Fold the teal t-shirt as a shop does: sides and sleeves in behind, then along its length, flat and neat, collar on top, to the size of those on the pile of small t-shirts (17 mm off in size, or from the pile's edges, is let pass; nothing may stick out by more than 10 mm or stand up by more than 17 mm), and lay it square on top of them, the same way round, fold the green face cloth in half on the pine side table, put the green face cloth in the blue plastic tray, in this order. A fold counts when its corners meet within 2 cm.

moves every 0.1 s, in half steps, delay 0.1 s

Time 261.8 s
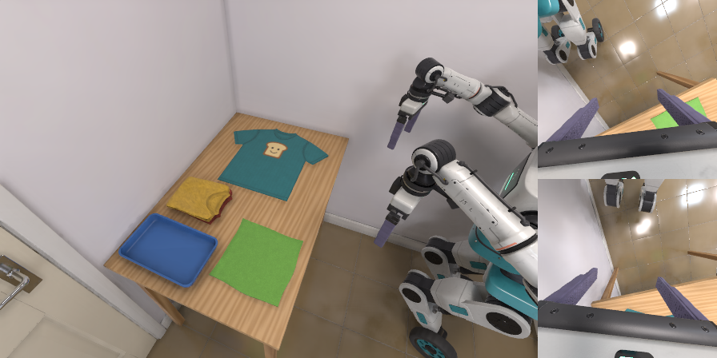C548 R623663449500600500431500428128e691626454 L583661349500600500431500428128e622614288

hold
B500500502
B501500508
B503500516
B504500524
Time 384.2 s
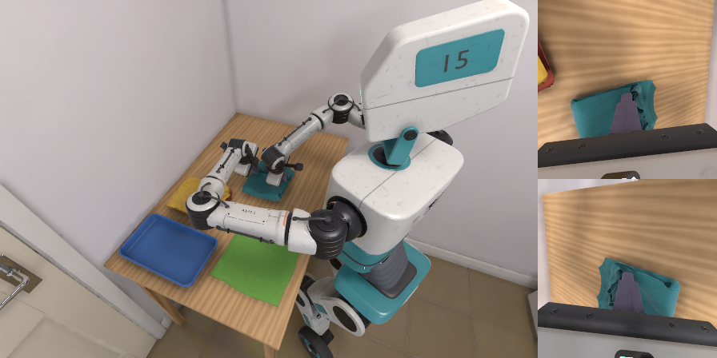C548 R513710440518588544466547419000e560630452 L483710453517588544534453582000e456640351

R500520503e499506499 L500520503
R500520503e497504497 L501520501
R500518500 L500518500
R500516500 L500516500
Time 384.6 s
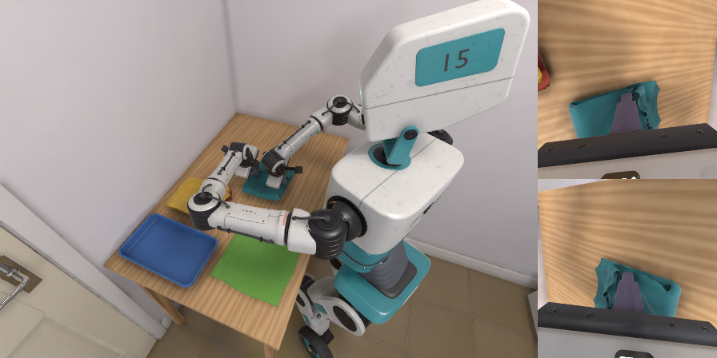C548 R513713441518588544466548419000e560632452 L483714454517588544534453582000e457642352

R501512501 L501514501
R501508501
hold
hold
hold
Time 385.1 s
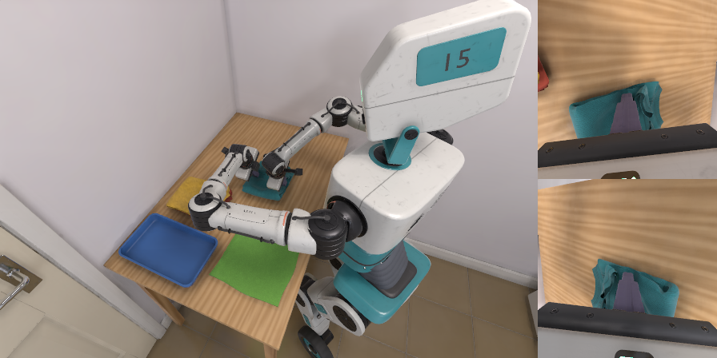C548 R513716440518588544466547419000e560633451 L483716454517588544534453582000e457643352

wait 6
R500502503500500500514 L500502503500500500514
R501500504500500500511 L501502504500500500511
R503500506 L503500506
R504500507499500499516 L503500506499500499513
R503500509 L501504504
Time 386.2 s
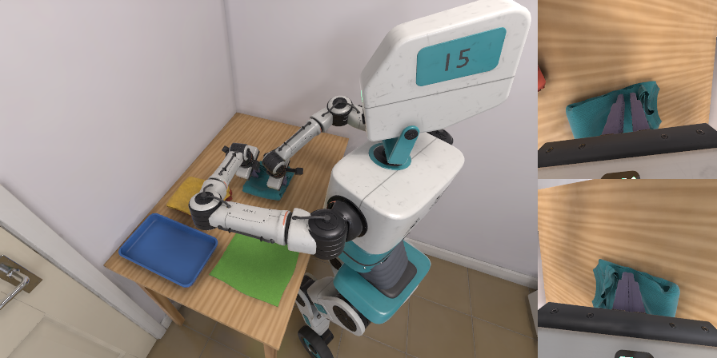C548 R514715441518588544466547419000e560633452 L483715455517588544534452581014e457643352

R501502504499500501511 L501502504500500500511
R503500506 L501500504
R503502503499500499506 L500504503499500501506
R501502504 L501504504
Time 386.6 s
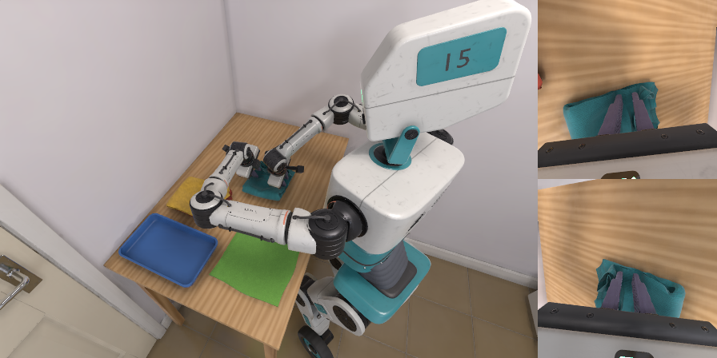C548 R514714443518588544466547419026e561632453 L484714456518588544534452581027e457643353

R501504504500500500506 L501504504499500499506
R503502506 L501502504
R503502506499498499506 L501504504499500501505
R503502506 L501504504
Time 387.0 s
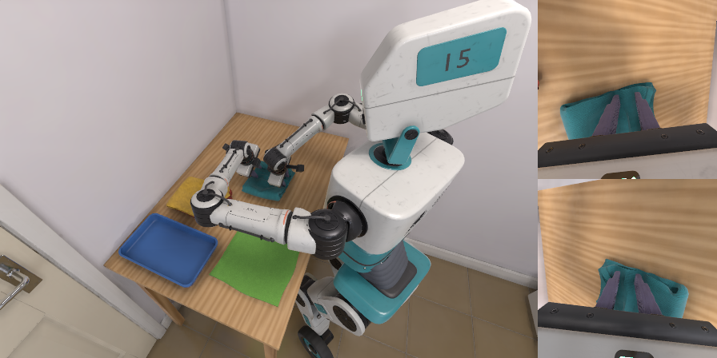C548 R515714444518588544466547419037e562632454 L484714457518588544534452581038e458643355

R503504506500500500506 L501504504500500500506
R503502506 L501502504
R503504506499500499506 L501504504499500499506
R504502507 L501504504
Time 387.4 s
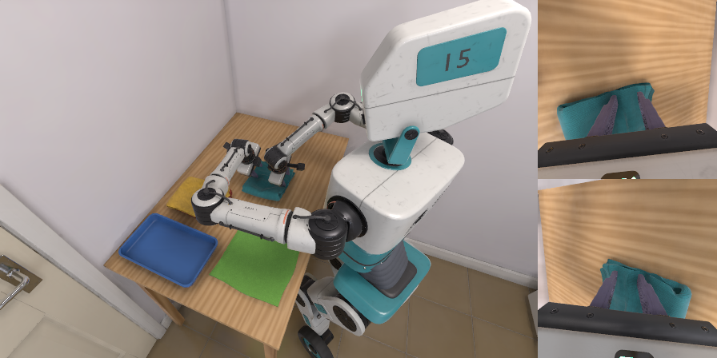C548 R515713445517588544466547419048e563631455 L485713458518588544534452581049e458642356

R503504506500500500506 L501504504500500500505
R503502506 L503502506
R503504506500500497506 L501504504500500500506
R504502507 L503504506
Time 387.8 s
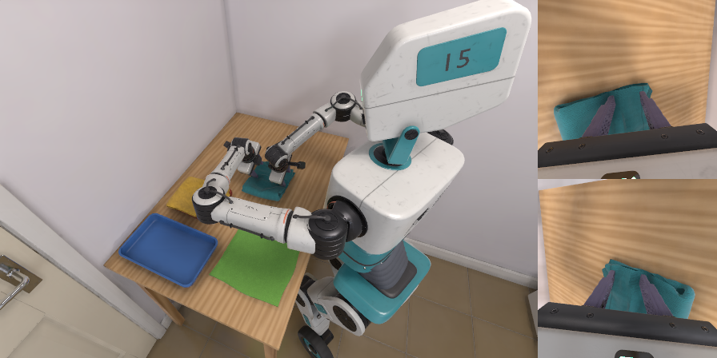C548 R515713445517588544466547418054e563631456 L485713459518588544534453581054e459642357

R503504506 L501504504
R503504506500500500500
hold
hold
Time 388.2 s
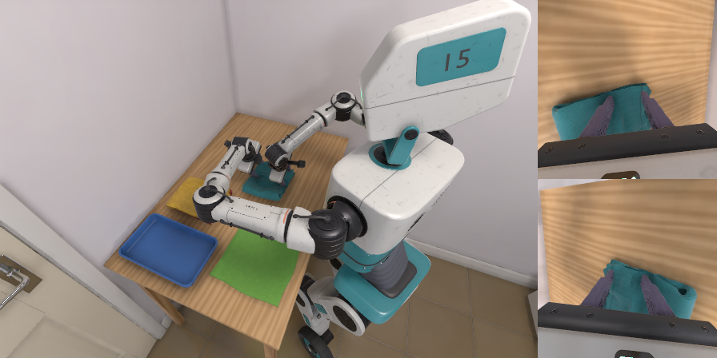C548 R516712446517589543466546418060e564630456 L485713460518588543534453582060e459642358

hold
R501498501497500500500 L500498503496500501500
R501490501494500503500 L500490500493500504500
R501484501491500503500 L500482500493500504500
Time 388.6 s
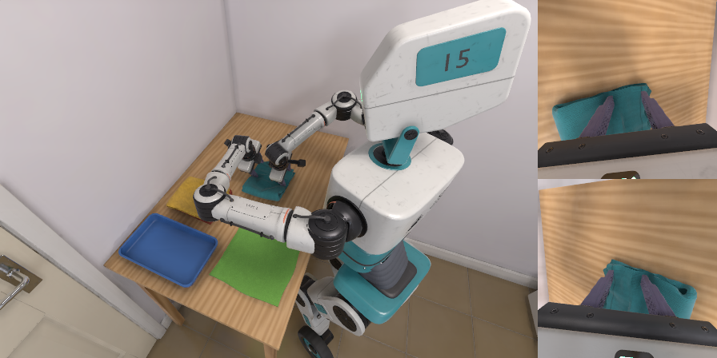C548 R516712446517589542466545417060e565630457 L485712460517589541534455583060e459642358

R500478500491500503500 L500478500493500504500
R500476500493500504500 L500476500491500503500e507476519
R500476500491500503503e508492509 L501476501491500503503e508474520
R500478503487500504500e519488517 L500478503489500505500
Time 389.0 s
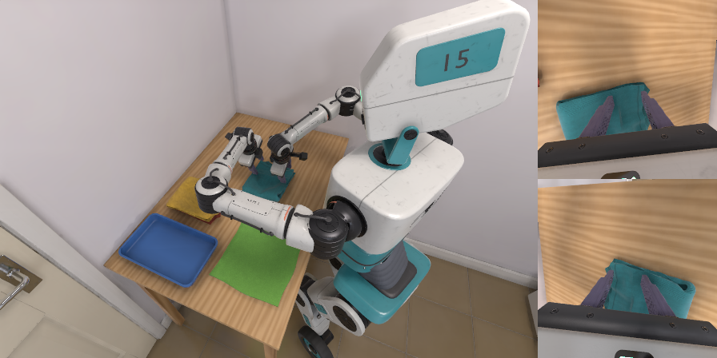C548 R516707446514592536465539415060e568628461 L485707460515592536535461585060e460637362

R501480504484500507496e531486526 L500480503483500508496
R504480507481500507500 L505480509480500508500
R504482510480500508491 L505482511480500508492
R504480513480500508500 L507482513481500507500
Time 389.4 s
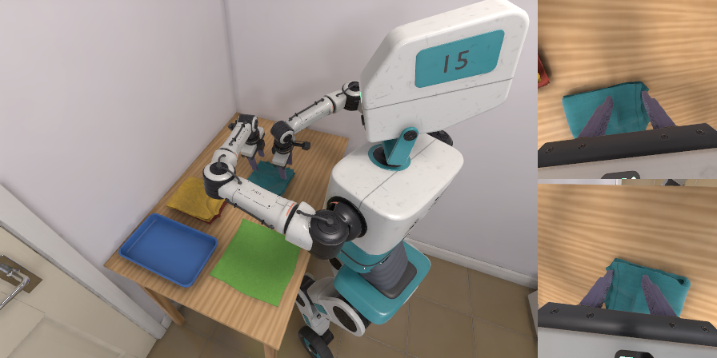C548 R516702448510597524463526411063e574626466 L486703461510597524537474589061e465632370

R507480513481500507500 L508480514483500508500
R505482511481500507500 L508480514483500508500
R505484511483500508496 L507482513481500509496
R504486510483502508500 L505486511481498509500
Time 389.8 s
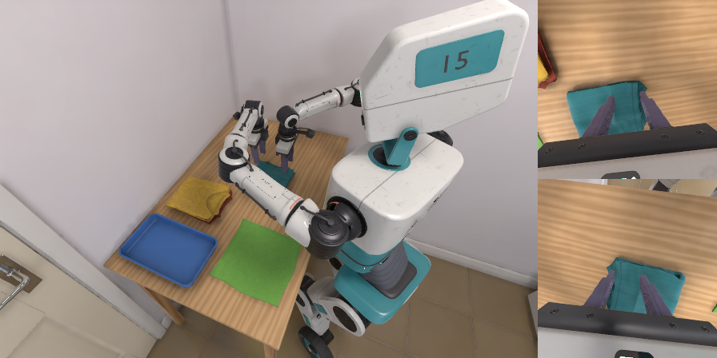C548 R517698450504599510462511408050e583626472 L487698464504599510538489592050e474629381

R503488509483500505500 L504488507483500508500
R501494504489500503500 L503494503490500504500
R500498500
hold
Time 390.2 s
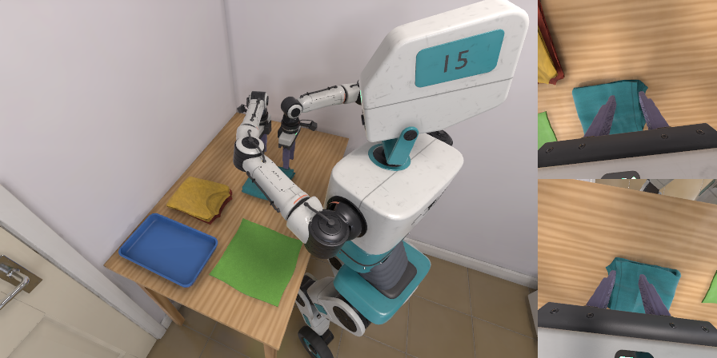C548 R518696452500600500462500408050e589627476 L489696465500600500538500592051e484627390

hold
R500510500 L497510500
R500520500 L496518498
R501528499 L497526497
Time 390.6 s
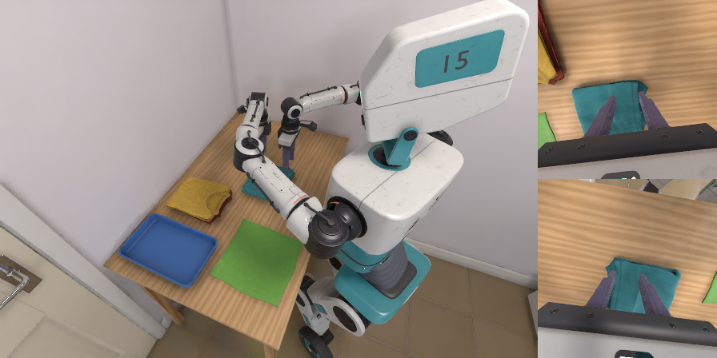C548 R518697452500600500462500408050e589628476 L488698465500600500538500592051e483628390

R501532499 L497530497
R501532499 L496534498
R500532497 L496534498
R499530499 L497530497
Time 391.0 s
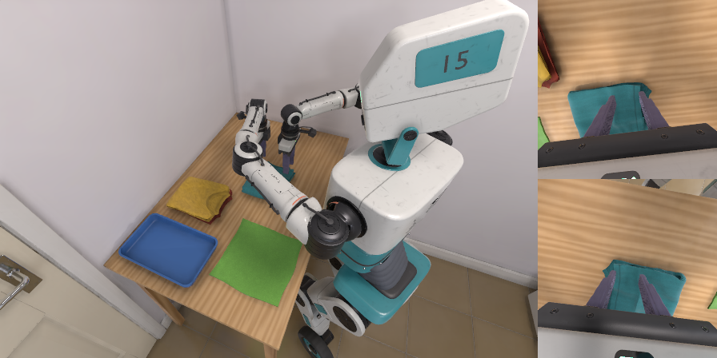C548 R518703451500600500462500408050e589631476 L487703465500600500538500592051e482631390

R500528500e500506500 L499526499
R500524500 L500524500
R500518500 L500520500
R500518500 L500516500
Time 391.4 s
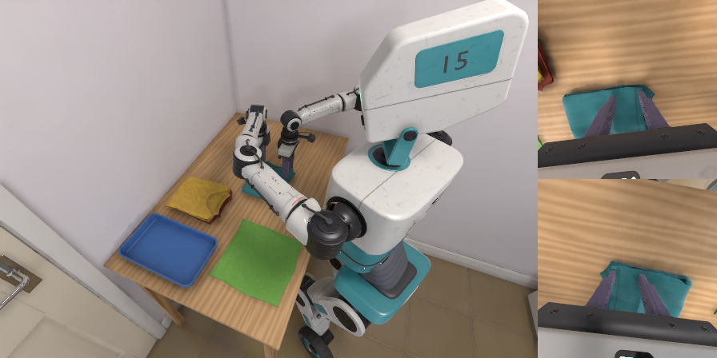C548 R518710451500600500462500408050e588633476 L487710464500600500538500592051e482634390

R500518500e499506501 L500516500e503502503
R500516500e501508501 L500518500e503502503
R500516500 L500516500
R500516500 L500514500
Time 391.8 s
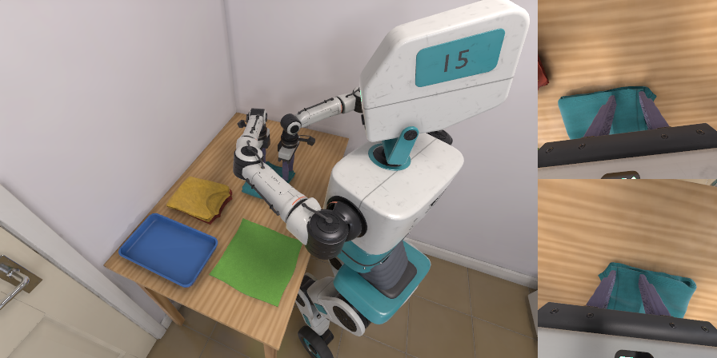C548 R518713451500600500462500408050e588635476 L487714464500600500538500592051e483636390

R500512500 L500512500
R500512500 L500512500
R500512500 L500512500
R500510500 L500512500
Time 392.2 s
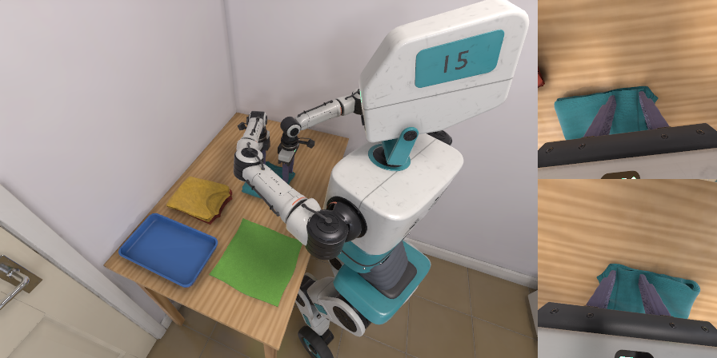C548 R518716451500600500462500408050e588637475 L487716464500600500538500592051e483637390

R500510500 L500510500
L500508500
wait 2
R500506500500500500493 L500508500500500500492
hold
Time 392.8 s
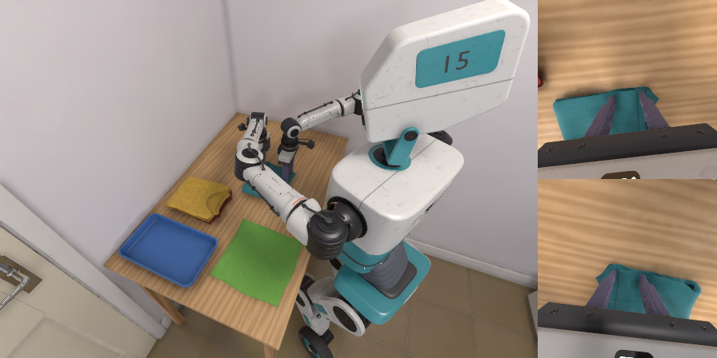C548 R518717451500600500462500408050e588638475 L487717464500600500538500592051e483638390

L499508499
hold
hold
hold
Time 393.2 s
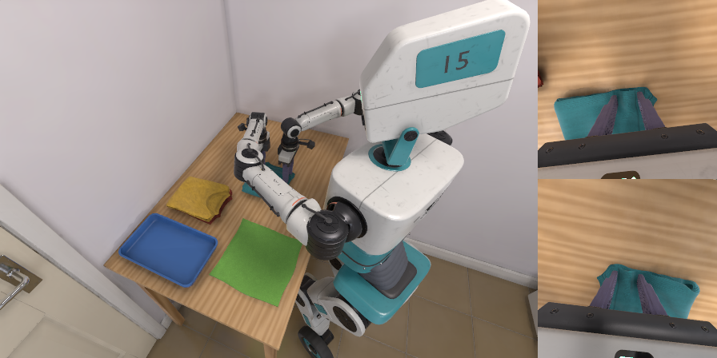C548 R518717451499600500462500408043e588638476 L487717464500600501538500592043e483638390

R501506501501500499495 L500508500500500500495
R500506500 L499508499
hold
hold
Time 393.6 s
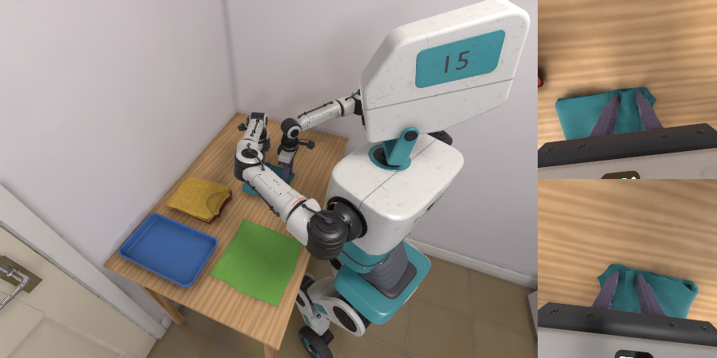C548 R518717451499600500462500407038e588638475 L487717464500600501538500592038e483638390

R501506501499500499493 L499508499500500500494
R500506500
hold
hold
R500506500501500499495 L499508499499500499494
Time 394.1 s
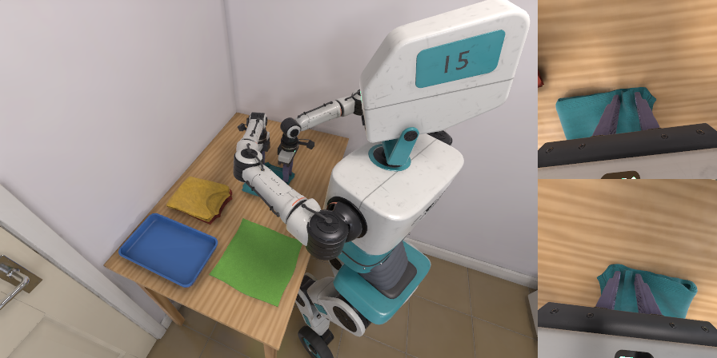C548 R518717450500600500462499407032e588638475 L487717464500600501538499592033e482638390

hold
R501506499 L500508497
hold
R500506500500500500494 L499508499499500501494
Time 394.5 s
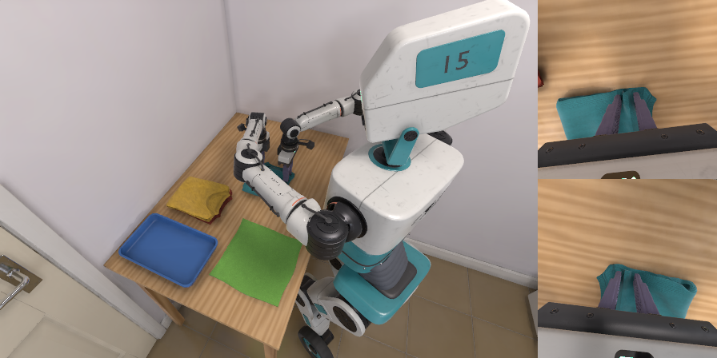C548 R518717450500600500462500407027e588638475 L487717464500600500538499592027e482638390

L497508497
hold
R501506499
R501506499500502497494 L500508497500500500493
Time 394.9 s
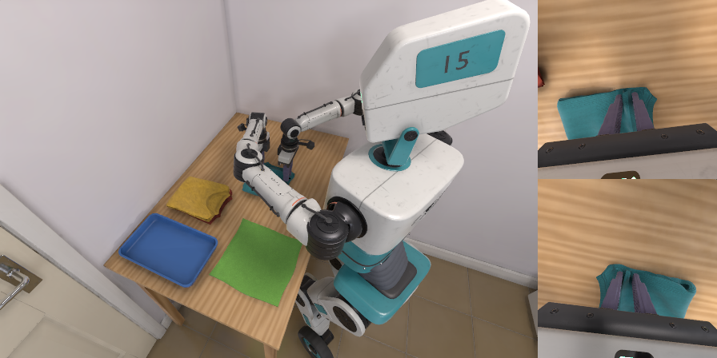C548 R517717450499600500462500407022e588638475 L487717464500600500538500592022e482638390

L499510496
R500506500500500500500
hold
R501506499500500500494 L499510496497500500494
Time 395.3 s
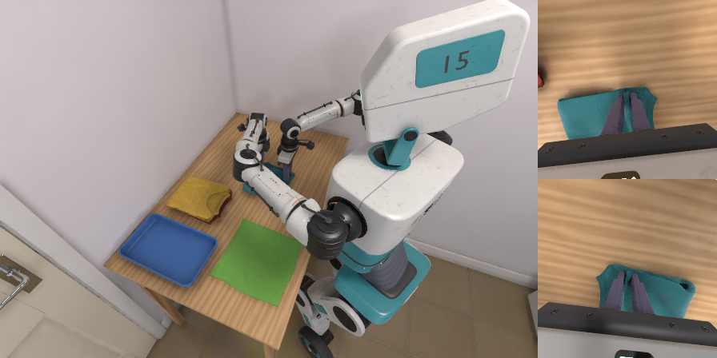C548 R517717450499600500462500408016e587638475 L487717464500600501538499592016e482638389

R500506497
hold
L497510497500500500500
R501506499499500499496 L497510497500500500496
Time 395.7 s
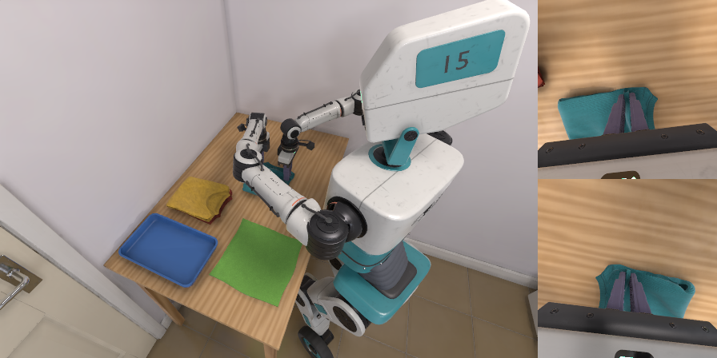C548 R517717450499600501462500408011e587638475 L487717463500600500538500592011e482638389

R500506497 L499510496500500500504
L499510496
L497510494497500500500
L497510497497500500490
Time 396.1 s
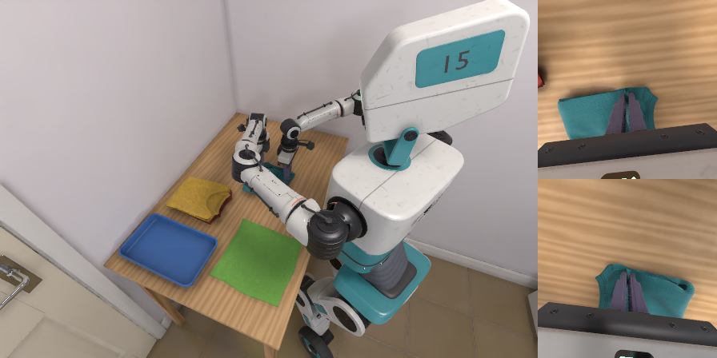C548 R517717450499600500462500408006e587638475 L487717463500600501538499592007e481638389

R500506497 L497510497
L497510494
hold
R500506497
